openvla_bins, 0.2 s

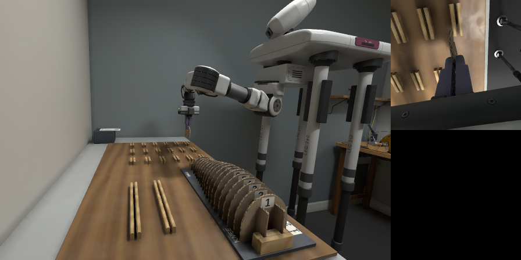R -43 -16 1125, -5 99 16, 91 -2 41, 3. Base. Camera 286, 5 -99 -16

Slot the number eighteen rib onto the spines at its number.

136 133 85 130 90 123 0 128 128 128
